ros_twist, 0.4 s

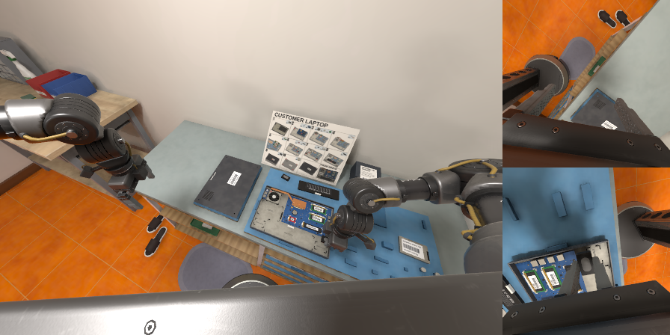R 296 -312 903, 0 0 -100, -90 43 0, 25. L 440 339 1090, 0 0 -100, 100 0 0, 110. Base. Camera 126 -10 1582, 62 -3 -78, -5 -100 0

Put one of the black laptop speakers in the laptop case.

right_twist: {linear: {x: -0.026, y: 0.032, z: -0.031}, angular: {x: 0.00, y: 0.00, z: 0.01}}
right_gripper: {position: 0.016}
left_twist: {linear: {x: 0.000, y: 0.001, z: -0.001}, angular: {x: 0.00, y: 0.00, z: 0.00}}
left_gripper: {position: 0.110}
cmd_vel: {linear: {x: 0.000, y: 0.000}, angular: {z: 0.000}}
